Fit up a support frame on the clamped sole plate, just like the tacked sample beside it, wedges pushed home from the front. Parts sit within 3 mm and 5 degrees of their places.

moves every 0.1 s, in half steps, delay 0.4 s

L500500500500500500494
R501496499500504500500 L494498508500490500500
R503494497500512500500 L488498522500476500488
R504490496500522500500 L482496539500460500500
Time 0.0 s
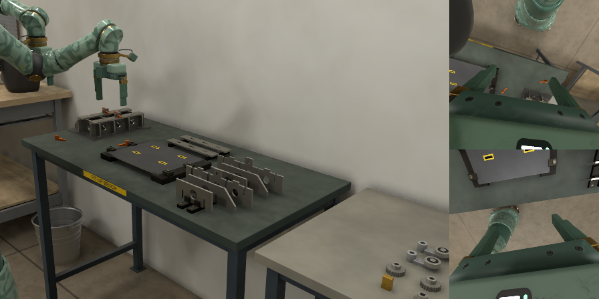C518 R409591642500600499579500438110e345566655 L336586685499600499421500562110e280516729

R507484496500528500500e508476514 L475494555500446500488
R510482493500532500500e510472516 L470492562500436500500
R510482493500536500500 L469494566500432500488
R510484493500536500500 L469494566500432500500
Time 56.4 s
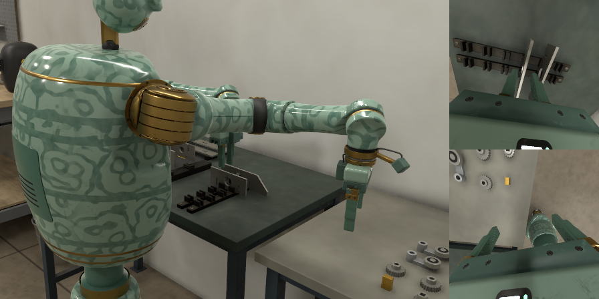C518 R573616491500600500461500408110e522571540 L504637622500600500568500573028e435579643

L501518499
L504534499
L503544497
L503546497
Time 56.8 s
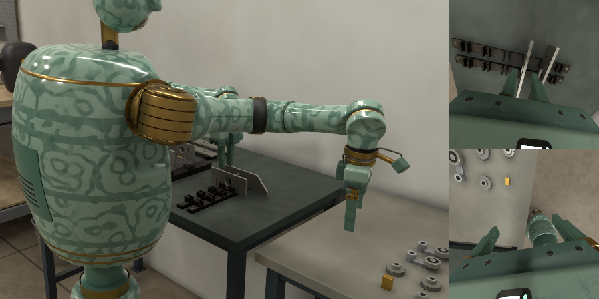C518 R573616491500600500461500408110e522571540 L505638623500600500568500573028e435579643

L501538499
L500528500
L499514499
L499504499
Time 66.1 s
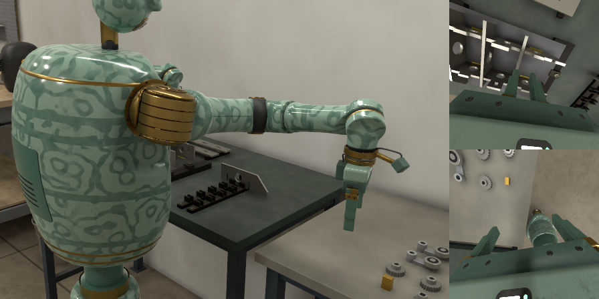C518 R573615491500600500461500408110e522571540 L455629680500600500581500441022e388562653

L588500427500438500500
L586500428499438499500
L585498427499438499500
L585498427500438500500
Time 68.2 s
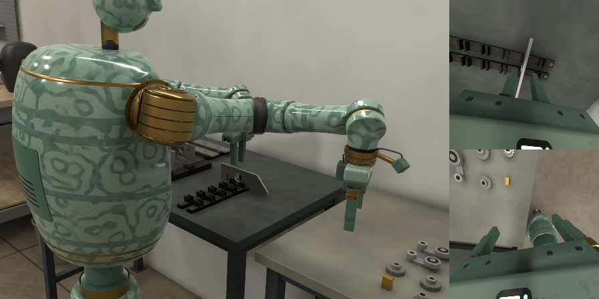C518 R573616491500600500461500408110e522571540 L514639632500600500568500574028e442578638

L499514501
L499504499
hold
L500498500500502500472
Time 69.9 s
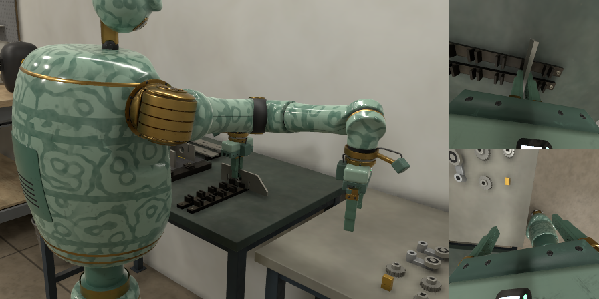C518 R573616491500600500461500408110e522571540 L514651632500600500568501573006e443584636

L486390508499512499500
L471398519500524500500
L453430537500542500500
L434466552499558501500
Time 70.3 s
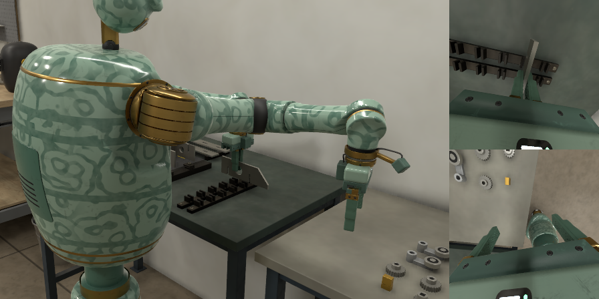C518 R574616491500600500461500408110e522571540 L514642632499600500568500573006e442580638

L424486559499566501500
L422494558500568500500
L424496556500568500500
L422496558500568500500
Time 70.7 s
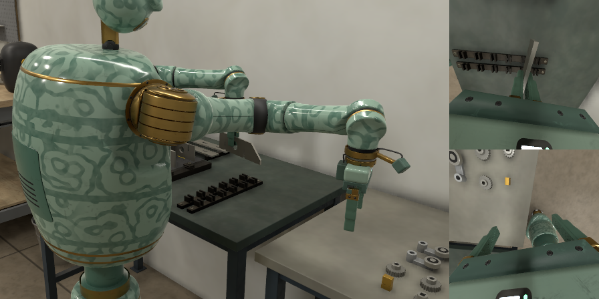C518 R574616491500600500461500408110e522571540 L509623637500600501580500559006e436568644

L424494559500566500500
L424496559499566501500
L425496558499566501500
L425498558500566500500
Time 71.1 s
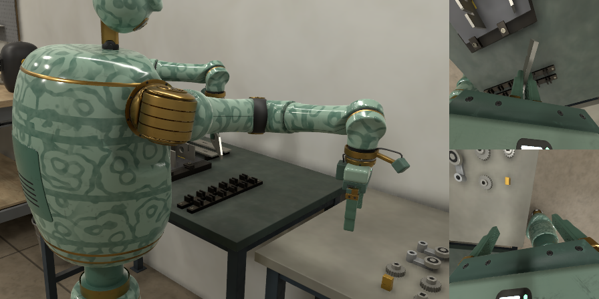C518 R573616491500600500461500408110e522571540 L493622649500600500599500513006e420564651

L431506552500560500500
L441516545500550500500
L464526526499530501500
L489530508
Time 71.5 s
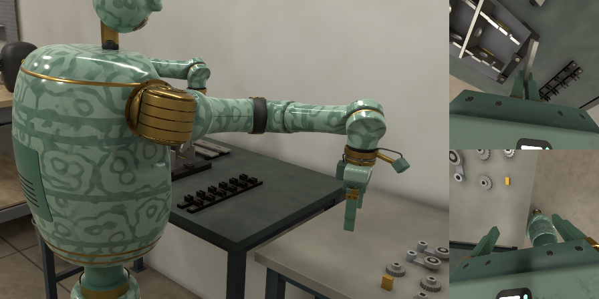C518 R573616491500600500461500408110e522571540 L476622662499600500593501463006e405561654

L500520500500502500500
hold
hold
hold
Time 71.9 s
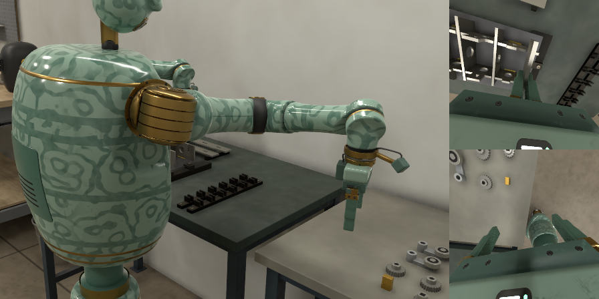C518 R573615491500600500461500408110e522571540 L465626672500600500574500433006e395561654

hold
hold
hold
hold
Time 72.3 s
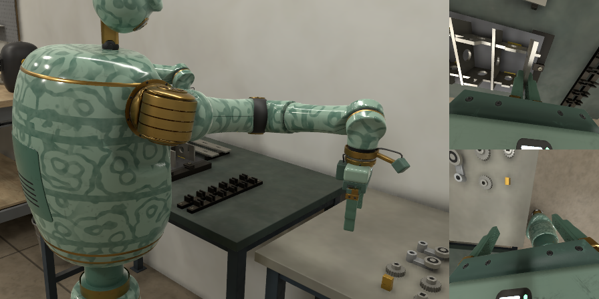C518 R573616491500600500461500408110e522571540 L465629672500600500573500432006e395562653

hold
L499496499499500501500
L497496497
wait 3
L500502497
L500506497500500503500
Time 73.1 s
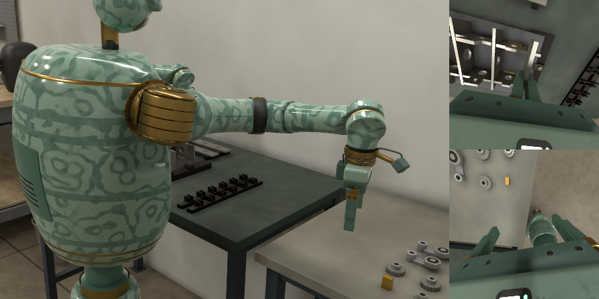C518 R573616491500600500461500408110e522571540 L465629672500600500573500432006e395562653

L500512497
L500516500
L499520499
L499520499
L499518499
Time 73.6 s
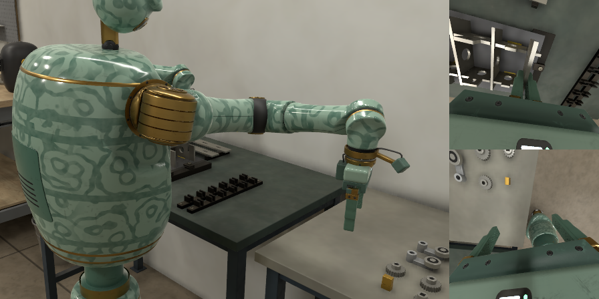C518 R573616491500600500461500408110e522571540 L464630671499600500573500432006e396562653

L500518497
L499518499
L499518499
L499518499
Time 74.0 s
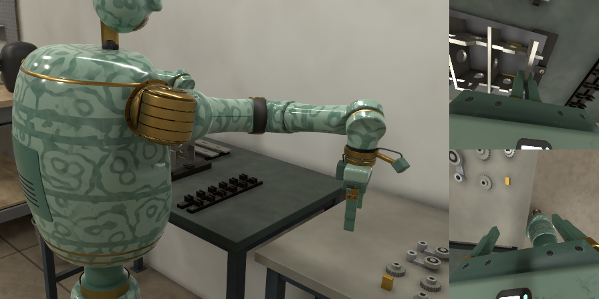C518 R573616491500600500461500408110e522571540 L465635672499600500573501432006e397564653

L499520496
L500520497
L499518499
L499516499
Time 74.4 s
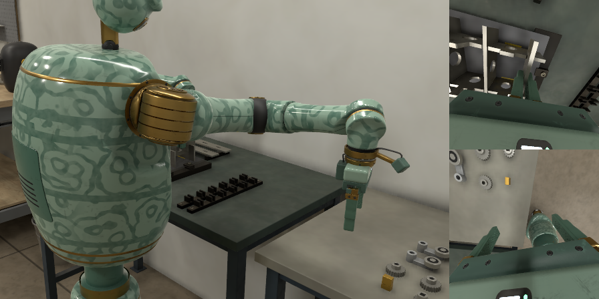C518 R573616491500600500461500408110e522571540 L465639672499600500573501432006e397566653

L499514499
hold
hold
hold
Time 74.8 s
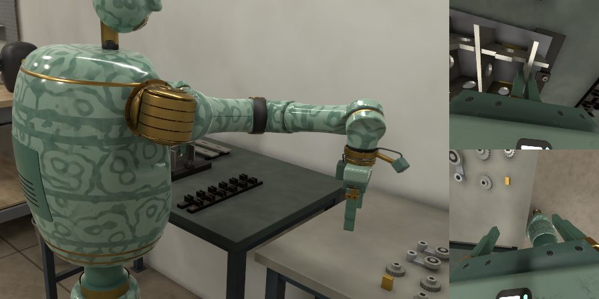C518 R573616491500600500461500408110e522571540 L464645672499600500573501432006e398569653

L500496500
hold
hold
hold
L499500499500500500516
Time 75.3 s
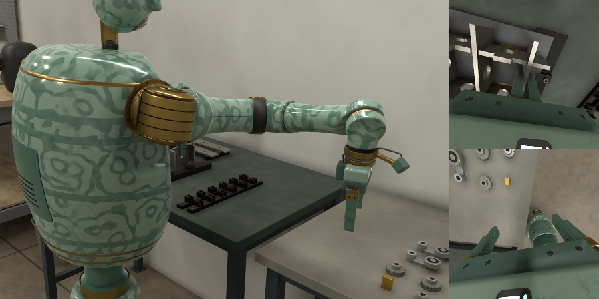C518 R573616491500600500461500408110e522572540 L465646672499600500573501432006e399569653

hold
hold
L499490499
L497476497
L497456497
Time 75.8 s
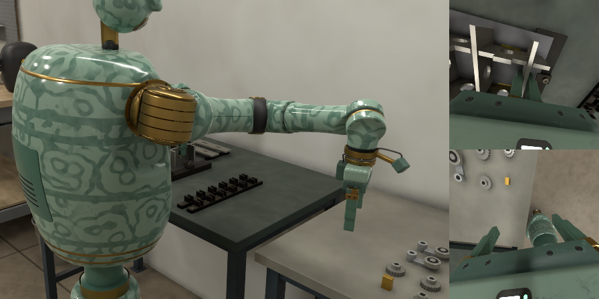C518 R573616491500600500461500408110e522571540 L465646672499600500573501432022e399569653

L500440497
L500434497
L500436500
L500446500
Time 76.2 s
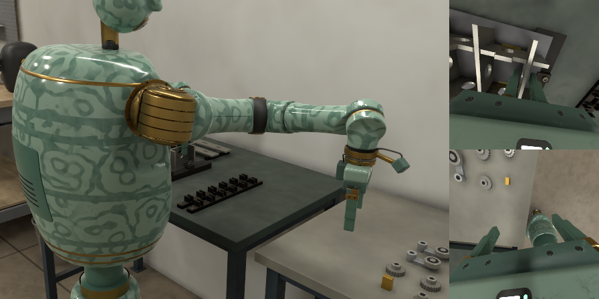C518 R573616491500600500461500408110e522571540 L464644672499600500573501432022e398568653

L499462499
L499480499
L499492499
hold
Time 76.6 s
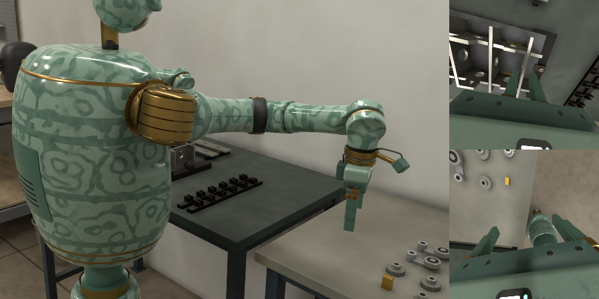C518 R573616491500600500461500408110e522571540 L464631671499600500573501432022e396563653

hold
hold
B500501499
B499505498
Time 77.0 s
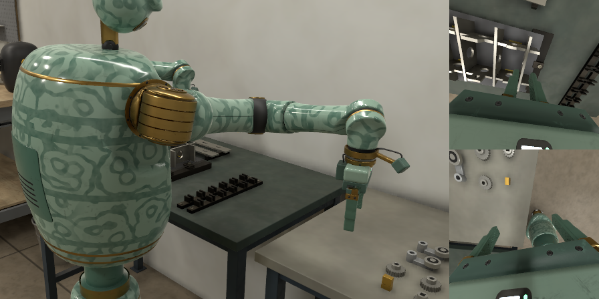C518 R573616491500600500461500408110e522571540 L464626671499600500573501432022e395561654

B498510496
B498514493
B497519490
B496523488
B496527487
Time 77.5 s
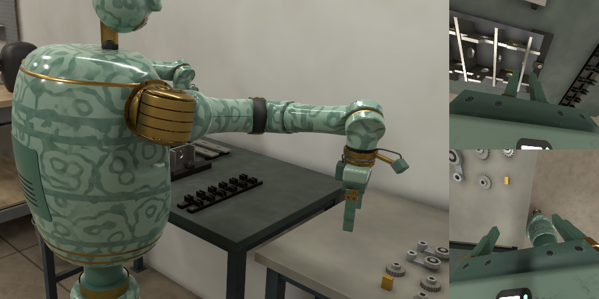C518 R573616491500600500461500408110e521571540 L464625672499600500573501432022e395561654

B495532485
B494536483
B494538481
B494541480
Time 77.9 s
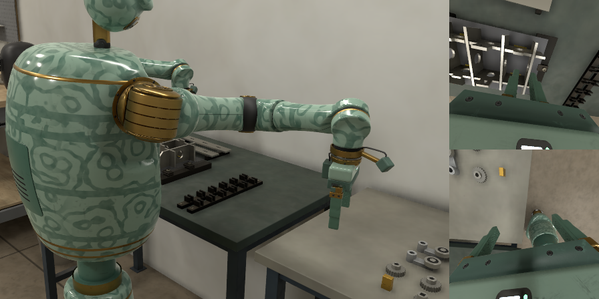C518 R565616493500600500458500409110e516571543 L462625677499600500571501429022e393561661

B493545478
B493547477
B492549476
B492551476
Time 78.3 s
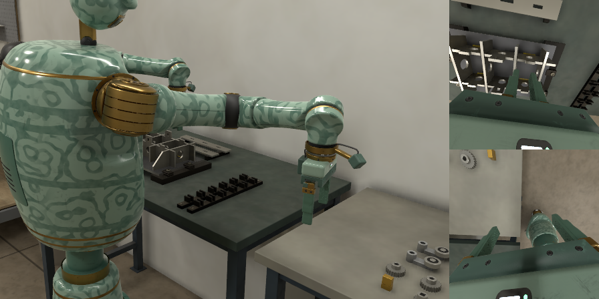C518 R550616497500600500453500412110e503571551 L459625687499600500566501425022e388561676

B492553475
B492553474
B492554473
B492554474
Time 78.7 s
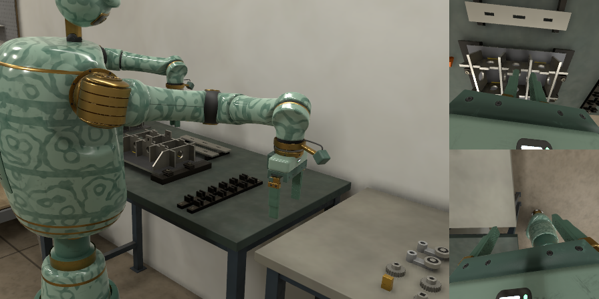C518 R535616503500600500447500415110e494571558 L456626698499600500562501421022e385561689

B492554474
B492553474
B492552475
B493550476
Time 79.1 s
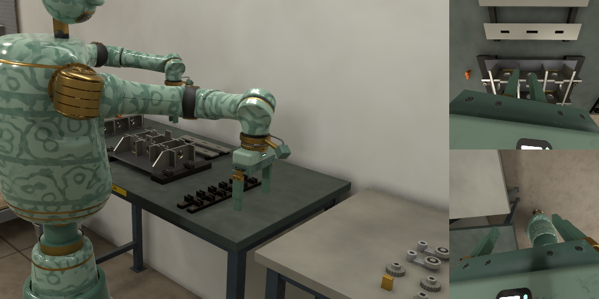C518 R517616511500600500441500419110e480571569 L453626712499600500555501417022e382561708

B493548476
B493546477
B493543480
B494540481
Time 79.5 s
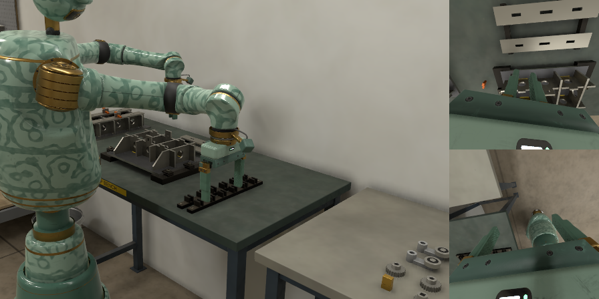C518 R500615521500600500435500424110e467571582 L451626726499600500549501413022e380561728

B494537482
B495534484
B496529486
B496525487
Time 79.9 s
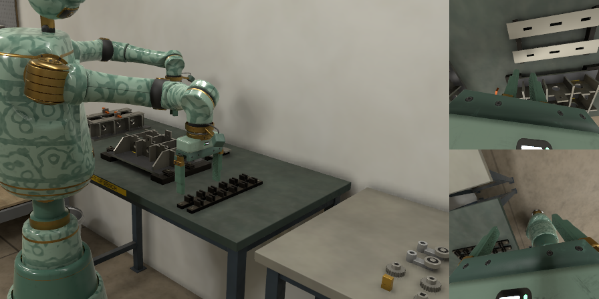C518 R486615530500600500430500428110e457571593 L451626738499600500543501410022e380561745

B496521489
B497517492
B498512495
B499507497
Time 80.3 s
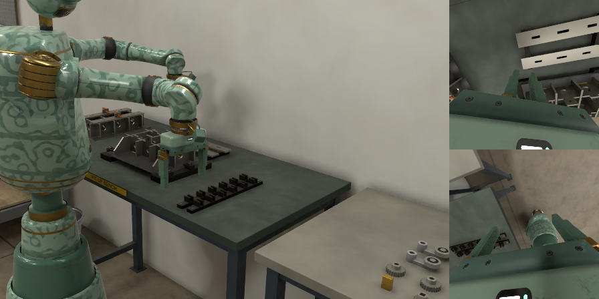C518 R476615537500600500427500432110e450571602 L451626746499600500539501408022e381561757

hold
hold
hold
hold
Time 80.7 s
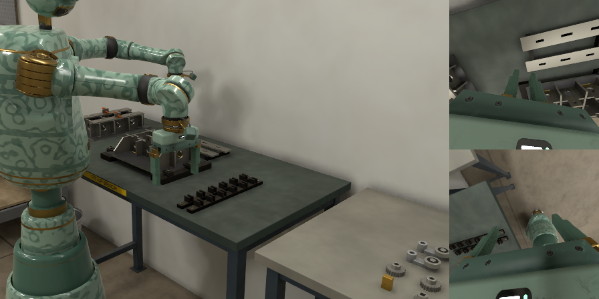C518 R472615541500600500425500433110e446571607 L451626750499600500537501407022e381561764

L501500499500502500504
L507500487500514500500
L516500473500528500511
L528500457500544500500
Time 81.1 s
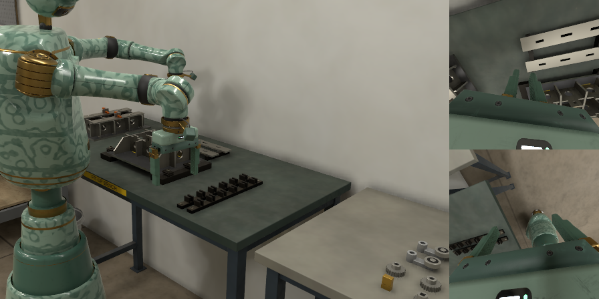C518 R472616540500600500425500434110e446571607 L451625750499600500537501407022e381561764

L535500447500556500507
L538500441499562499500
L538500439499564499508
L540500437500566497500
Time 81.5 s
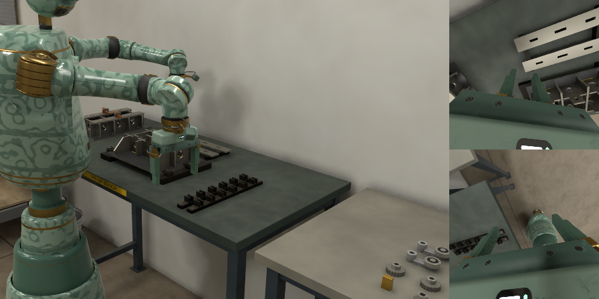C518 R472616540500600500425500434110e446571607 L454626746499600500523501403033e384561763

L540504437501566499507
L538524439500564500500
L537546446500558500500
L525568462499540499500
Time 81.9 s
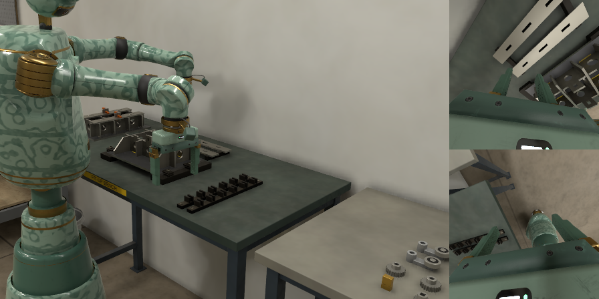C518 R472616541500600500425500434110e446571607 L462626734499600500476500403048e393561758

L510580482499520499500
L503568494
L500548500
L499524501501500499500
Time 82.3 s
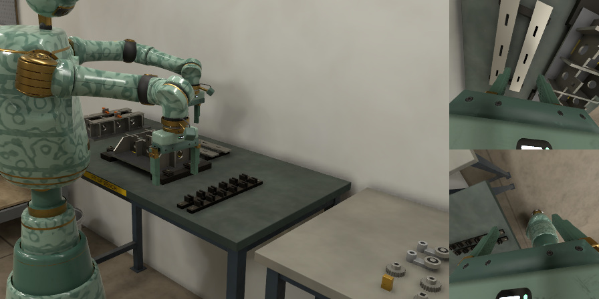C518 R472616540500600500425500434110e446571607 L471633721499600500436500423055e404562750

hold
hold
hold
hold
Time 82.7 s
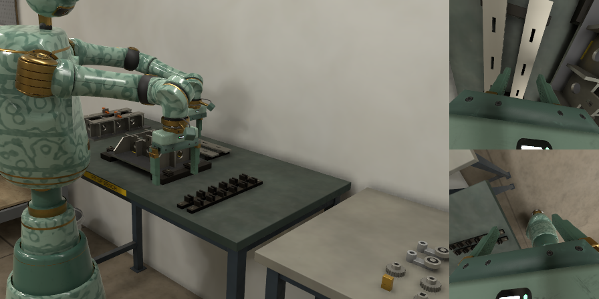C518 R472616541500600500425500434110e446571607 L471646720499600500432499426055e407570746

hold
hold
L499500501
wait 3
L496514504
L491532508
L491544508
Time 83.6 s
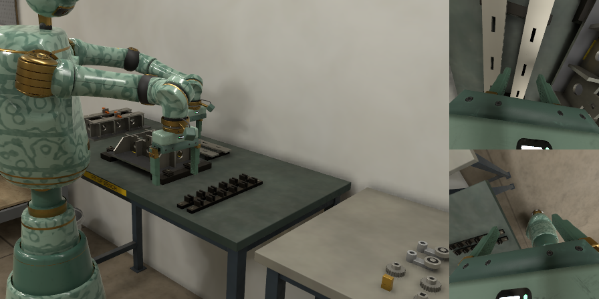C518 R472616540500600500425500434110e446571607 L471646720500600500432500427055e407570746

L494544506
L499538501
L500530500
L500516500
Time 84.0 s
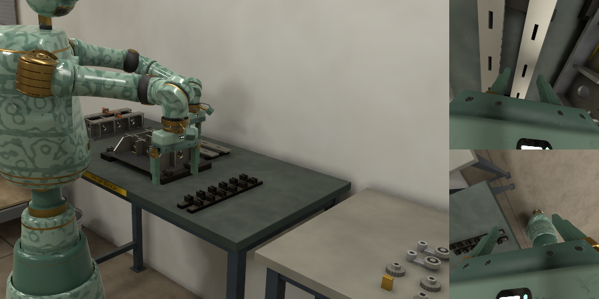C518 R472616540500600500425500434110e446571607 L470651721500600500432500427055e406572746

hold
hold
L499498499500500500460
L499500499500500500460
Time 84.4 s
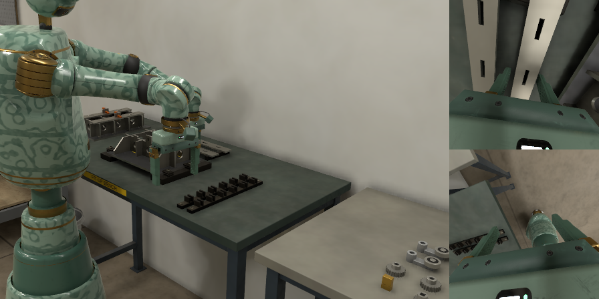C518 R472616540500600500425500434110e446571607 L470659722500600500432500427055e407576745

L500500500500500500460
hold
hold
hold
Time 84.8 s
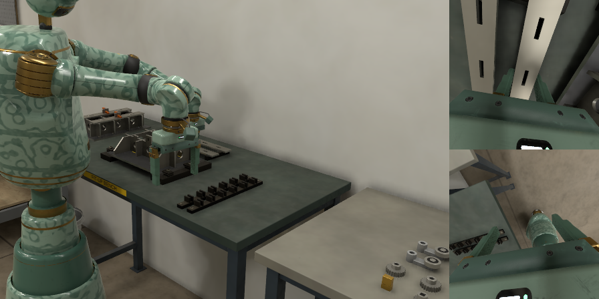C518 R472616540500600500425500434110e446571607 L470659722500600500432500427039e407577745

L500478500
L499454499
L497424497
L494402494
L486396486
L477400473
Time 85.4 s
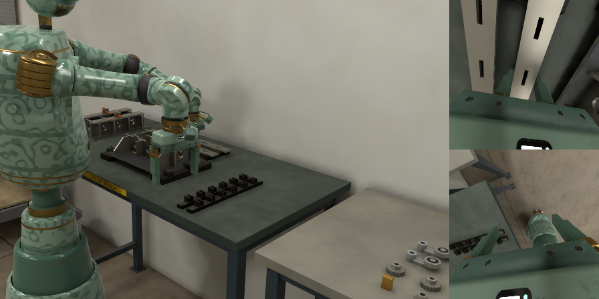C518 R472616541500600500425500434110e446572607 L470658722499600500432500427039e407576745

L461414457
L447428442
L436450431
L431470425
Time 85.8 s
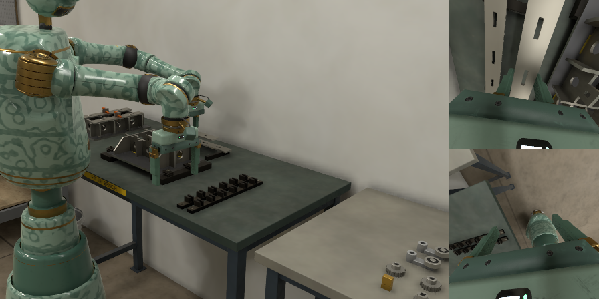C518 R472616541500600500425500434110e446571607 L468640721500600500432500427039e405566749

L428484422
L427492421
L427496421
L427498421
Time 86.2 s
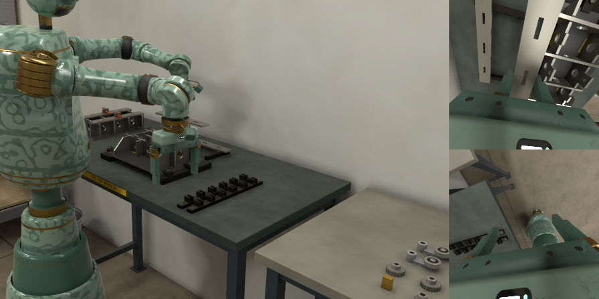C518 R472616540500600500425500434110e446571607 L458625710500600501432500426039e401559753

L436504431
L447512445
L470522468
L489528488
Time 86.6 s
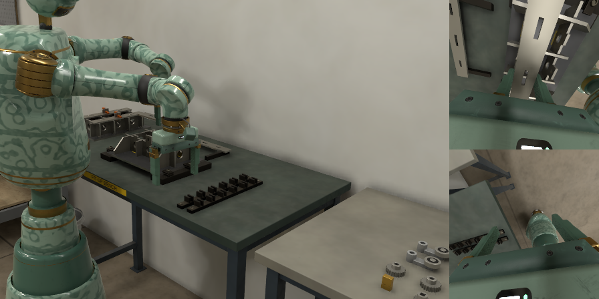C518 R472616541500600500425500434110e446571607 L443624693500600501432500426039e402560752

L499522499
L500512500
L499504499
hold
